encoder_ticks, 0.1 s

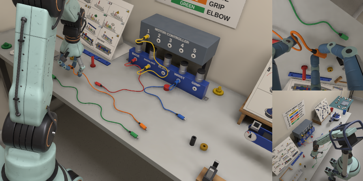R joints -34 1 118 1 45 -56, 313 246 87, 1 17 -99, 2 99 17, 35, tips 0 -52 146, 14 3 141, -11 0 138. Torso joints 118. Base. Camera -253 -500 729, 63 44 -64, 62 -78 8
1658,2056,3393,2060,2561,1411,35,0,-52,146,14,3,141,-11,0,138,118,0,0,2048

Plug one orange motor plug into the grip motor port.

1659,2035,3376,2059,2601,1410,12,0,-40,141,0,0,133,0,0,133,118,0,0,2048
